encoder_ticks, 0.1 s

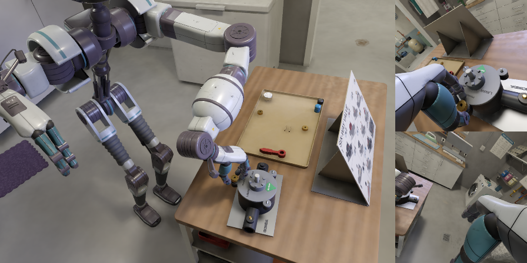R joints 103 94 -42 126 -88 88 -146, 496 -455 1293, 0 0 -100, 100 0 0, 119, tips 21 -14 152, 30 130 154, 6 130 155. L joints 111 11 -101 88 68 -111 147, 720 -50 922, 0 0 -100, -33 -94 0, 29, tips 22 -33 153, 33 -83 154, 9 -83 154. Torso joints 464. Base. Camera 1124 -569 1795, -52 49 -69, 76 64 -12
3224,3119,1568,3486,1048,3046,382,119,21,-14,152,30,130,154,6,130,155,3316,2168,904,3054,2819,790,3725,29,22,-33,153,33,-83,154,9,-83,154,464,0,0,2048

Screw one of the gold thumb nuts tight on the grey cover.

3223,3119,1567,3486,1048,3044,382,119,21,-14,152,30,130,154,6,130,155,3322,2168,895,3056,2824,799,3723,26,22,-36,153,33,-81,154,9,-81,154,464,0,0,2048
